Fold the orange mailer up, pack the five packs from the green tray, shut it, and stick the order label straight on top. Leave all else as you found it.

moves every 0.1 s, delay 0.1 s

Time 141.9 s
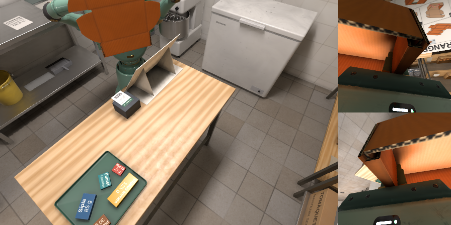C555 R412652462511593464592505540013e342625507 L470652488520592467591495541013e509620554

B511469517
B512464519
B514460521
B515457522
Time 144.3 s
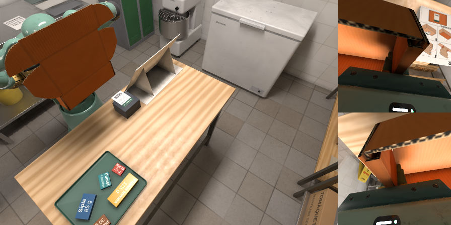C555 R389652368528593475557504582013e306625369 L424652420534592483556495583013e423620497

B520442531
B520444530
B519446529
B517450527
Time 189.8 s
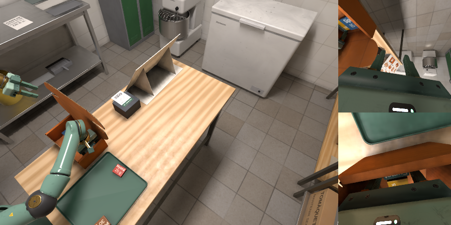C555 R401729353500600500442500418069e391678280 L331683412557579524460501592050e230661403

R500500499500500500508
hold
hold
hold
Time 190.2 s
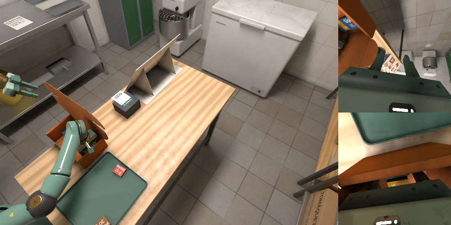C555 R401729353500600500442500418077e391678280 L331683412557579524460501592050e230661403

hold
R499481499
R500463499
R500451499
R503450496
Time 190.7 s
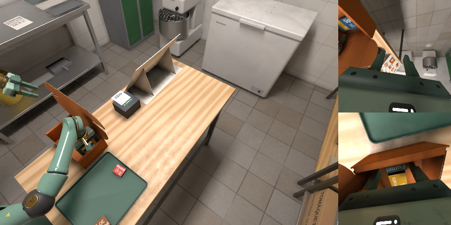C555 R401716352500600500442500418077e391670281 L331683412557579524460501592050e230661403

R513455487
R523466477
R532482469
R537496464
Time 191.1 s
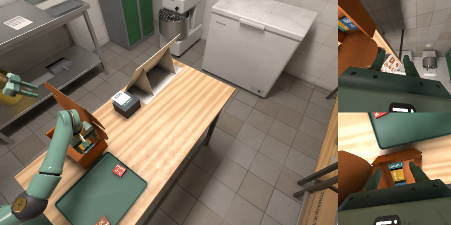C555 R412701342500600500442500418077e394663274 L331683412557579524460501592050e230661403

R537504462
R534507459500500500512
R527509455500501500500
R521511452500502500500e511506454
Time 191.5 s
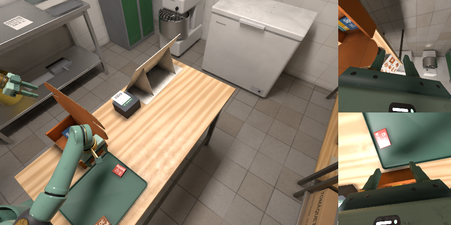C555 R425704326500600500442500419089e400666260 L331683412557579524460501592050e230661403

R514513450500503500500
R508514449499503500500
R504515449499503500500
R503515448499504500500
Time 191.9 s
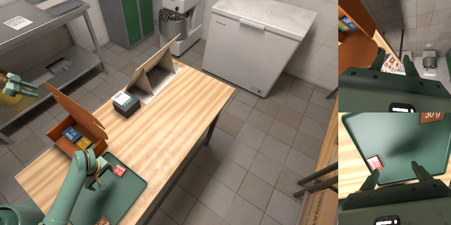C555 R430711304500600500438500421089e402670238 L331683412557579524460501592050e230661403

R503514448500504500500
R503515448500503501500
R503515450500503501500
R503514452499503500500
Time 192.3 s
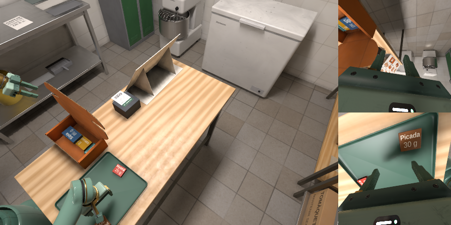C555 R431717282500600501434501424089e399674217 L331683412557579524460501592050e230661403

R502511458499502500500
R502509466500502500500
R501505481
hold
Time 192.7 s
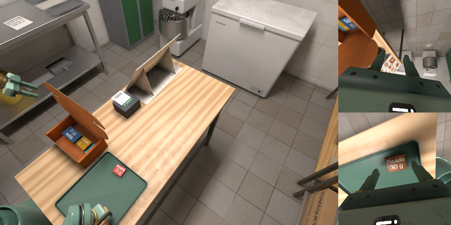C555 R432722267500600501432501426089e394675205 L331683412557579524460501592050e230661403

hold
hold
hold
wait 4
R498507501500500500486
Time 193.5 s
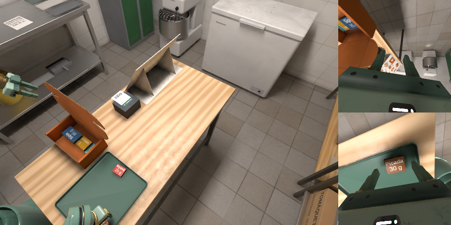C555 R432721268500600500432500426089e394675205 L331683412557579524460500592050e230661403

R497514502
R498514501
R499511500
R499508499500500500500
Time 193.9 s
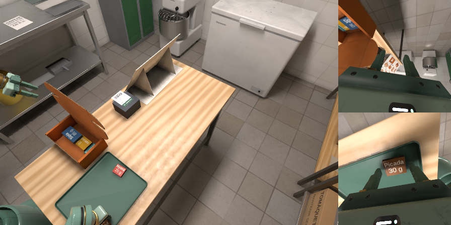C555 R432727268500600500432500426075e394677205 L331683412557579524460501592050e230661403

R500506499
R500503500
hold
hold
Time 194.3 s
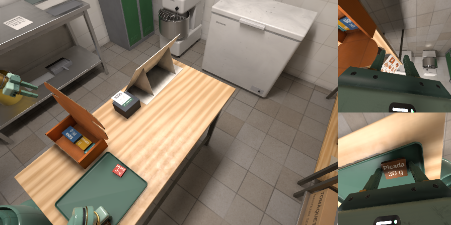C555 R432729268500600500432500426075e394677205 L331683412557579524460501592050e230661403

R499499500500500500460
R500499500500500500460
R500499499500500500460
R500499499500500500490
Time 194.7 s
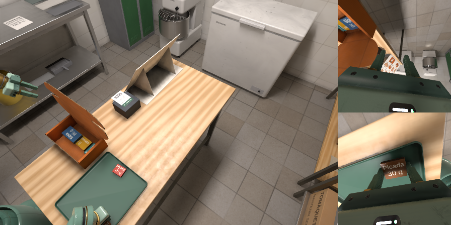C555 R432729268500600500432500426059e394677206 L331683412557579524460501592050e230661403

R499499500500500500490
R499499500500500500490
hold
hold
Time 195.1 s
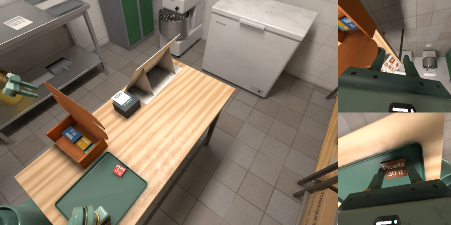C555 R432729268500600500432500426059e394677206 L331683412557579524460501592050e230661403

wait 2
R500483501
R500467503
R499459512500499500500
R499460523
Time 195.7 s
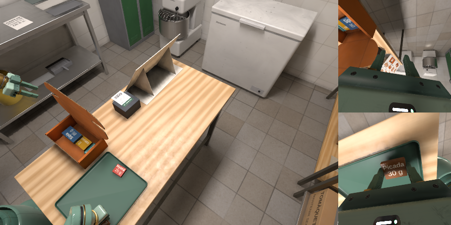C555 R432718270500600500433500426059e395674208 L331683412557579524460500592050e230661403

R500469536500498500500
R501480545500497500500
R500487549500496500500
R500491550500496499500
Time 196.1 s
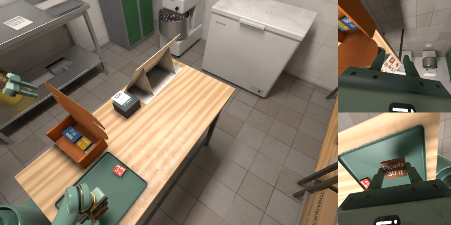C555 R432708286499600500435499424059e401670225 L331683412557579524460500592050e231661403

R500493550500497499500
R500493551501497499500
R498493551501497499500
R495494550501497499500
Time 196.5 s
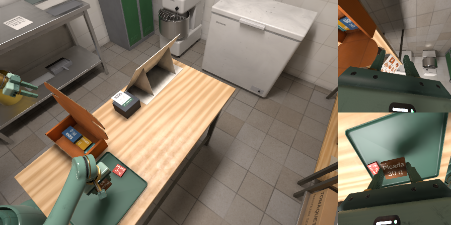C555 R432705308499600500439499421059e402668247 L331683412557579524460500592050e231661403

R487495549500497500500
R479497547500498500500
R471499542501499499500
R466500537e492494525
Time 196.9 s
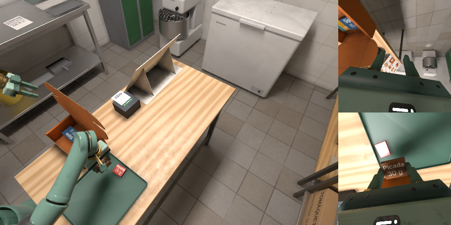C555 R425703329499600499442499419059e398666265 L331683412557579524460500592050e231661403

R462500534
R460501533
R460501532
R461501531
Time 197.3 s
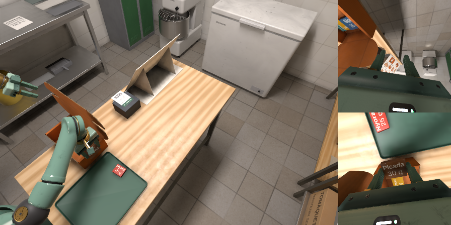C555 R408704344500600500442500419059e393663276 L331683412557579524460500592050e231661403

R462501530
R465501528
R471500523
R477500518
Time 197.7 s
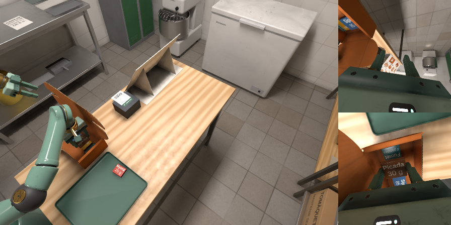C555 R391704358500600500442500419059e386663286 L331683412557579524460501592050e231661403

R487500510
hold
hold
hold
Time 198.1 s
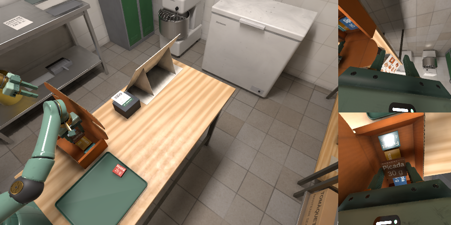C555 R388705361500600500442500419059e385663289 L331683412557579524460500592050e231661403

R500513499
R499527500
R499532500
R499530499
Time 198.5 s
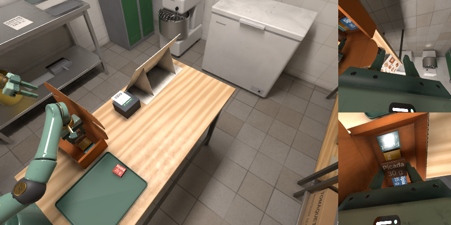C555 R388712361500600500442500419059e386668288 L331683412557579524460501592050e231661403

R499524499500500500500
R500518499
R500512499
R500507500
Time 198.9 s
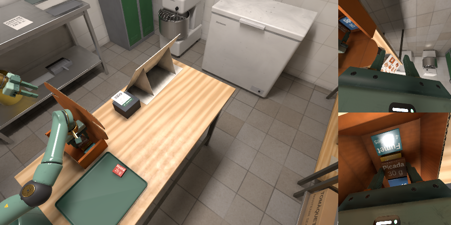C555 R388722361500600500442500419059e387674288 L331683412557579524460501592050e231661403

hold
R499500499500500500510
R499500499500500500508
hold
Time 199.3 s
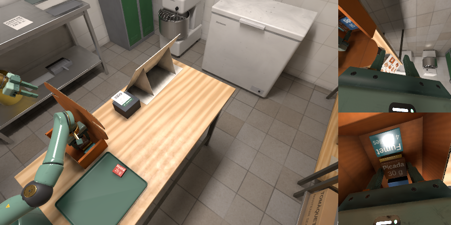C555 R388724361500600500442500418069e387674288 L331683412557579524460501592050e231661403

hold
hold
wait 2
R500481500
R501462499
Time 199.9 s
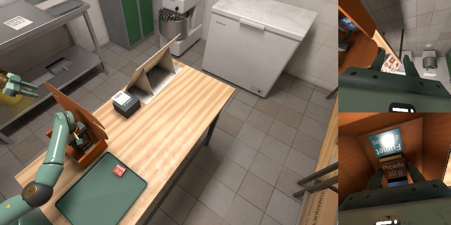C555 R388721361500600500442500419067e386673288 L331683412557579524460501592050e231661403

R505452495
R512453489
R524465479
R535481470
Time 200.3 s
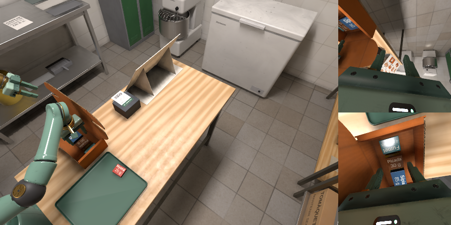C555 R396702354500600500442500419067e388662285 L331683412557579524460501592050e231661403

R540494465
R542501464
R542504464
R542505464500500500517
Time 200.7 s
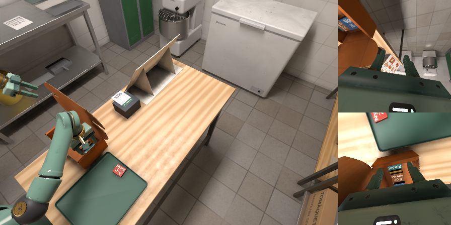C555 R414702339500600500442500418067e395664272 L331683412557579524460501592050e230661403

R541510468500501500500
R538514473500503499500
R526511483499509499500
R513506492499516500500
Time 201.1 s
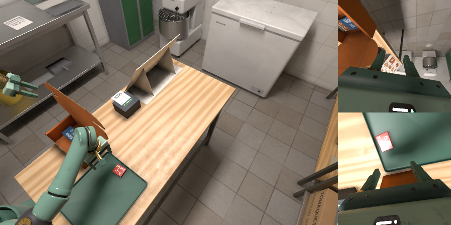C555 R428707329500600500437500422084e398668265 L331683412557579524460501592050e231661403

R507504497500519500500
R506504497500519499500
R506505496500519499500
R506505497500519500500
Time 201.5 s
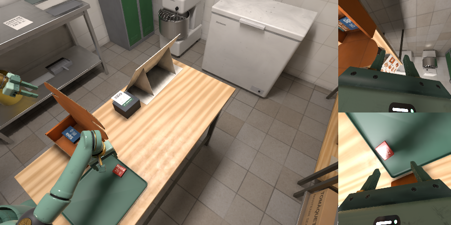C555 R431709328500600500417500444084e398668264 L331683412557579524460501592050e231661403

R506506498500519500500
R506506498500519500500
R506506498500519500500
R506506498500519500500
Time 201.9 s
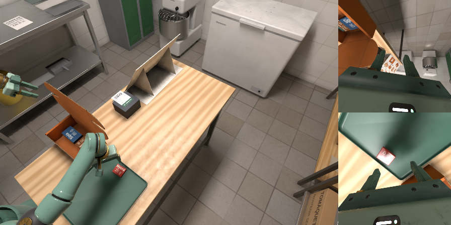C555 R434712327500600500405500470084e398668264 L331683412557579524460501592050e231661403

R506507498500519500500
R506507498500519500500
R506507499500519500500e498498501
R506507499500519500500
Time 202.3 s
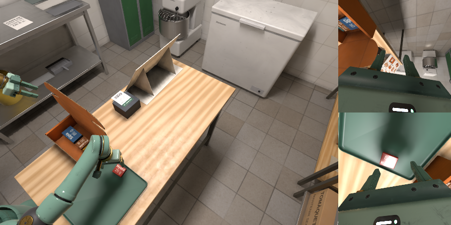C555 R437715327500600500400500499084e398668265 L331683412557579524460501592050e231661403

R506507499500519500500
R506508499500519500500
R506508499500519499500
R506507499500519499500
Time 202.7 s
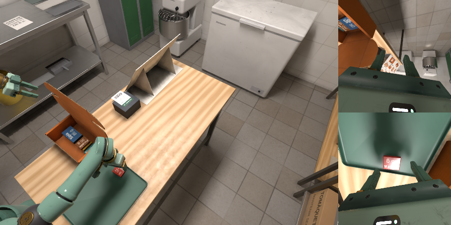C555 R440719326500600500405500531084e398669267 L331683412557579524460501592050e230661403

R506507499500519500500
R506507499500517500500
R504504499500511500500
hold
